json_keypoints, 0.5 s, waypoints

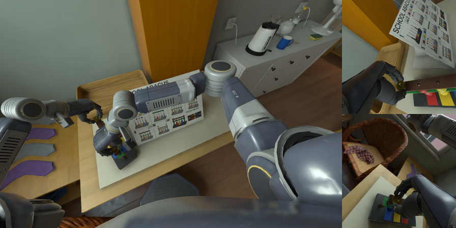R 294 179 190, 0 -1 -100, -26 97 -1, 20, tips 15 30 124, 24 64 126, 6 66 126, -10 40 65, -21 39 59. L 459 270 189, 0 0 -100, -77 63 0, 20, tips 16 -29 124, 24 -64 125, 6 -64 125, -10 -40 65, -21 -39 59. Base. Head -11 57. Camera 101 -11 689, 53 -11 -84, -20 -98 0
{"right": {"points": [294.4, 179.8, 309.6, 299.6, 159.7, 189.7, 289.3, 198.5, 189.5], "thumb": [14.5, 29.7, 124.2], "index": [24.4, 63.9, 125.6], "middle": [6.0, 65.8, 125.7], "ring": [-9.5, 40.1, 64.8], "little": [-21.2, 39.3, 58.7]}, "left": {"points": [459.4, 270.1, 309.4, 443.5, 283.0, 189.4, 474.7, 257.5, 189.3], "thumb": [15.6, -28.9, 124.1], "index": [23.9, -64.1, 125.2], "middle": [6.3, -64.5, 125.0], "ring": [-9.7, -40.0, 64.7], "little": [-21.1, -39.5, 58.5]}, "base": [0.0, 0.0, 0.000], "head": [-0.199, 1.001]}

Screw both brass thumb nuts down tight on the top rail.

{"right": {"points": [294.8, 180.1, 309.5, 288.9, 169.1, 189.6, 301.2, 190.0, 189.5], "thumb": [17.5, 50.2, 117.4], "index": [22.3, 51.9, 121.6], "middle": [6.0, 54.9, 120.8], "ring": [-9.4, 40.0, 59.3], "little": [-20.4, 39.8, 53.8]}, "left": {"points": [459.8, 269.4, 309.2, 458.5, 281.6, 189.2, 460.8, 257.1, 189.2], "thumb": [16.8, -48.3, 117.6], "index": [22.0, -53.1, 122.3], "middle": [5.7, -54.3, 120.9], "ring": [-9.6, -39.9, 59.0], "little": [-20.2, -40.5, 55.0]}, "head": [-0.202, 1.001]}
